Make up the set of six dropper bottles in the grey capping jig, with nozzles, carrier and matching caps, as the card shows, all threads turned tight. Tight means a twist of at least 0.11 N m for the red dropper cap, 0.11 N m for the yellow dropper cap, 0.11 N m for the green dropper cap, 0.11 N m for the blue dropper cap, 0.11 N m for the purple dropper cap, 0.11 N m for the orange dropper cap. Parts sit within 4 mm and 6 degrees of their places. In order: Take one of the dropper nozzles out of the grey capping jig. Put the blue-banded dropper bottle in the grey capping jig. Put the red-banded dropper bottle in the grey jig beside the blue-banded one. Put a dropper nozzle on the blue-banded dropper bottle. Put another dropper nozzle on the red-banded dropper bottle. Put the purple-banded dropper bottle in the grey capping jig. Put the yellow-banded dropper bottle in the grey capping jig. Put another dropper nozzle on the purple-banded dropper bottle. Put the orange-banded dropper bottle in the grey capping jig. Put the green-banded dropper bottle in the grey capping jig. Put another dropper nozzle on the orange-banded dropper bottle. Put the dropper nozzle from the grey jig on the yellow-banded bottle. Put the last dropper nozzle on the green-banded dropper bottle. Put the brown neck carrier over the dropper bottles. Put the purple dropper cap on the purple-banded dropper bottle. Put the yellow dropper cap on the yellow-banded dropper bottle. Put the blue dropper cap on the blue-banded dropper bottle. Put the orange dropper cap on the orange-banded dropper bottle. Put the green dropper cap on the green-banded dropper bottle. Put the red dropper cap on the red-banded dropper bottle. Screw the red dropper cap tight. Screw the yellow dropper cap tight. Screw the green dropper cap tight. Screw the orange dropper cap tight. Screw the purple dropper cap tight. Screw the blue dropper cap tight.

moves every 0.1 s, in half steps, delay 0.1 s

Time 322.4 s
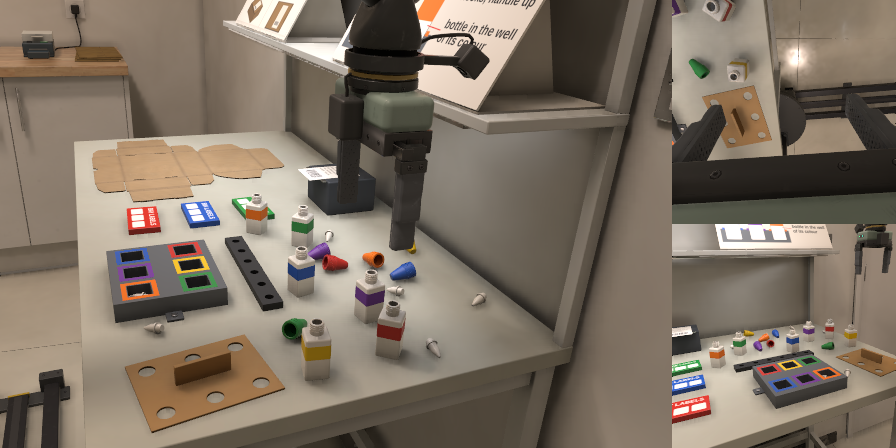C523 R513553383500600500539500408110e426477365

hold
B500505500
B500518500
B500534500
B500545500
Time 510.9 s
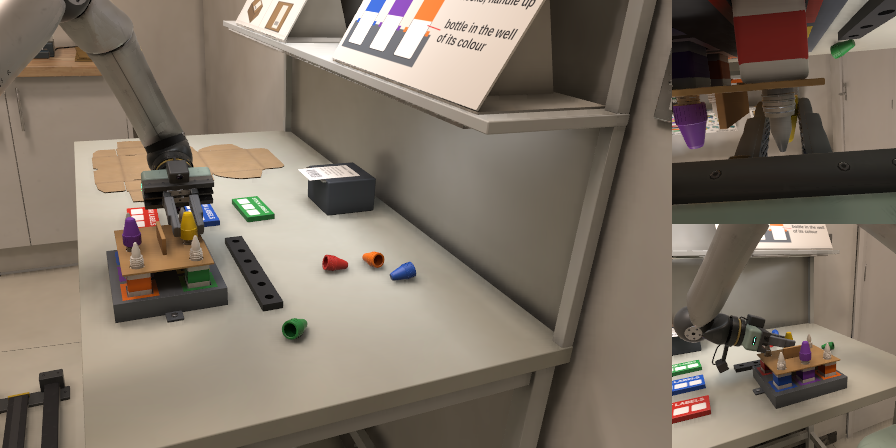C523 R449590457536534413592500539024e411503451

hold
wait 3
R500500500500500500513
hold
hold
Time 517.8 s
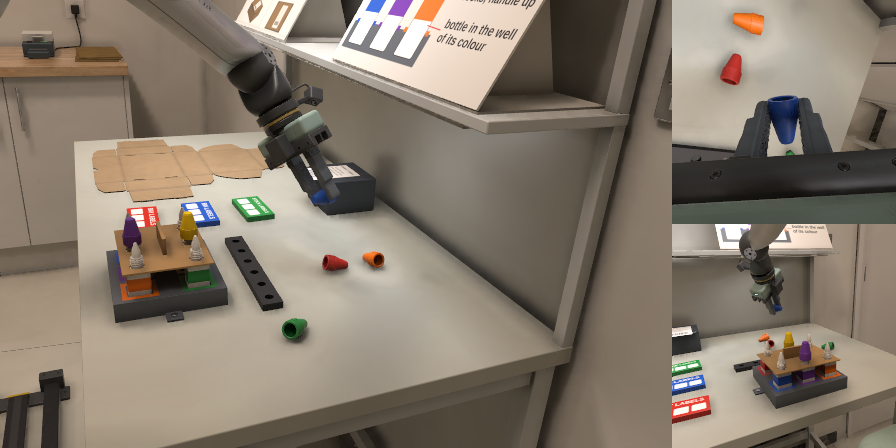C523 R499578467554581477566442452025e414485424

R380484493430466507500
R376494494427468509500
R374500493424470515500
R373502494424472518500
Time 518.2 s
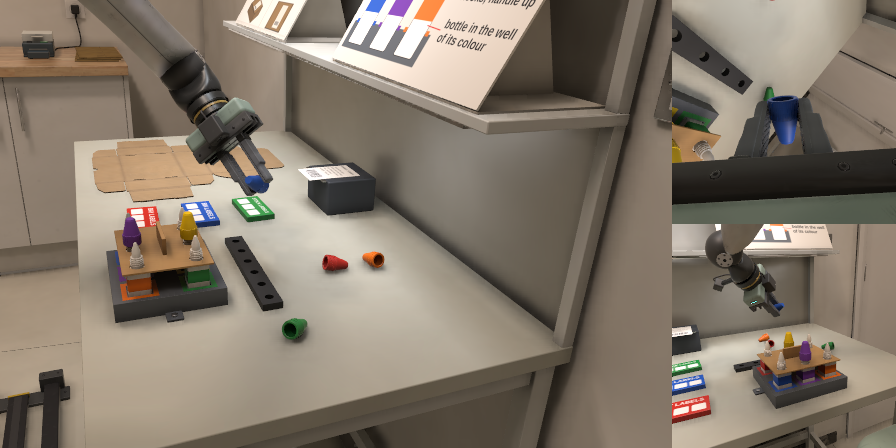C523 R472574465559565452576435505025e403483428

R373500494424476520500
R373500494424480523500
R377508493425484525500
R386516493431488525500
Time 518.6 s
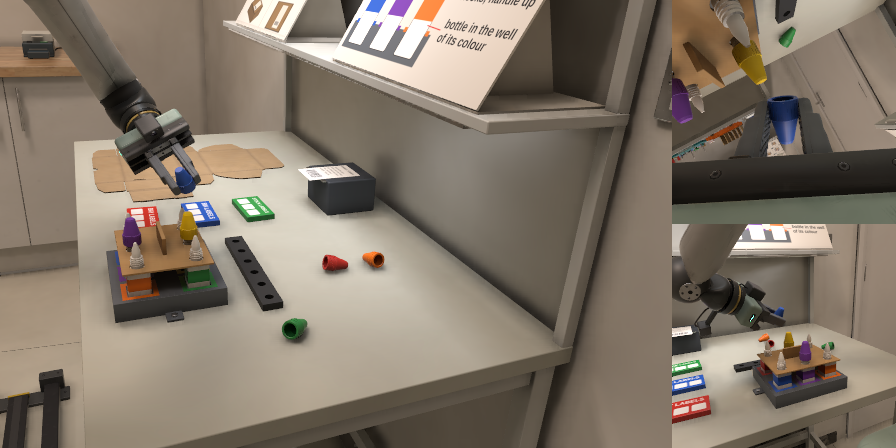C523 R448574464561545435579459546025e396486438

R407526496444494521500
R431532498458498516500
R460530498476500509500
R482522498490500504500
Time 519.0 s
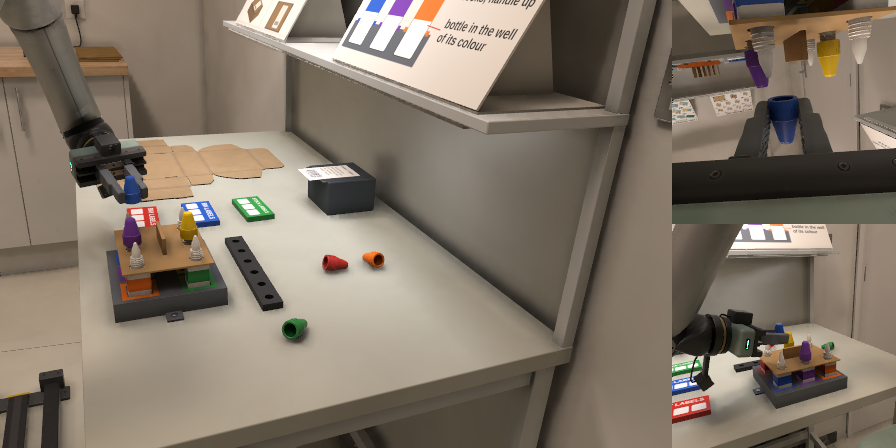C523 R426580463561522424579497562025e392495450

R493512498
hold
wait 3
R501502499
R501508499
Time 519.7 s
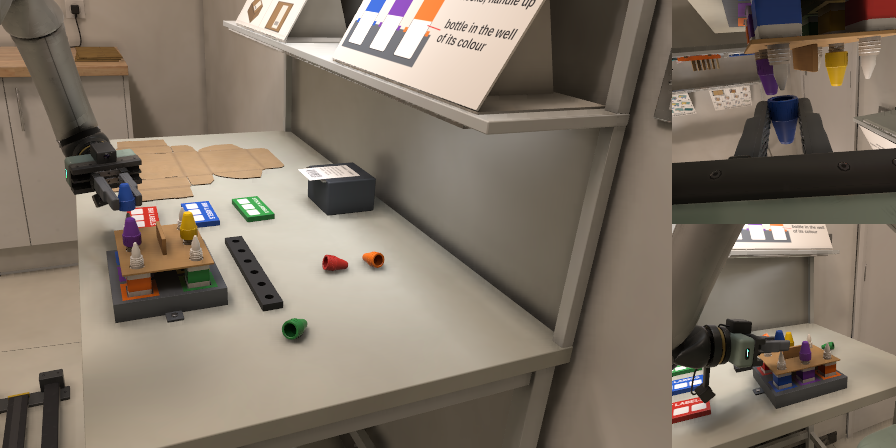C523 R424582462560521423579500561025e392498453

R501512499501500501500
R501512501
R500510500501500501500
R501512499
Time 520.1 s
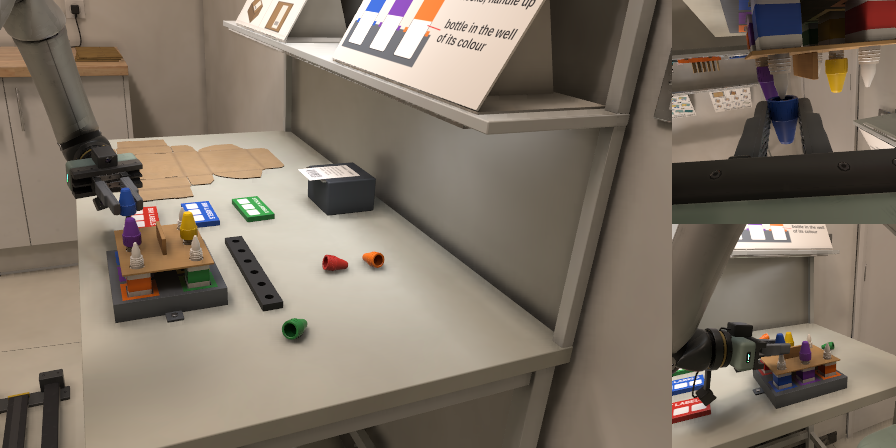C523 R425584462560522423579500561025e392499454

R501512499501500501500
R500512500
R500510500
R500510500
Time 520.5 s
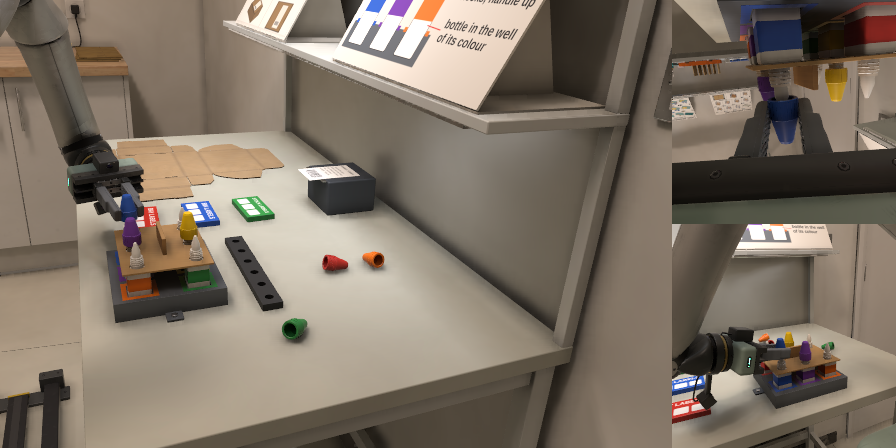C523 R425587462560523423579500561025e392500454

R500510500
R500512500
R500512500
R500510500
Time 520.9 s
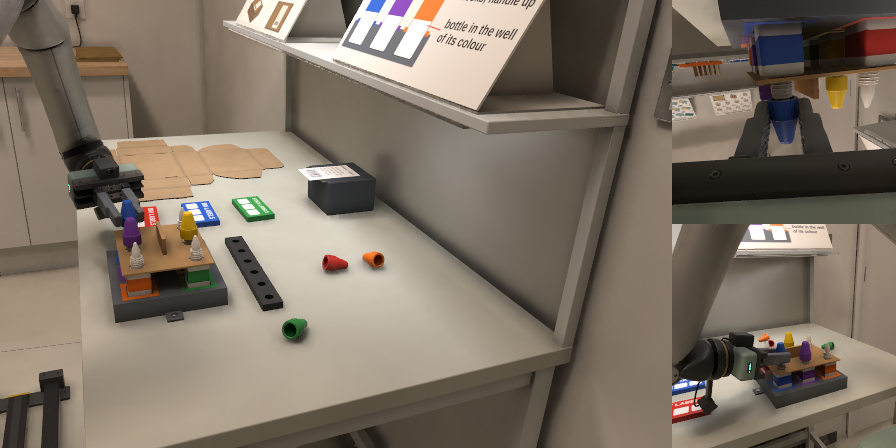C523 R425589462560523423579500561025e393502456

R500508500
hold
hold
R500502500500500500512
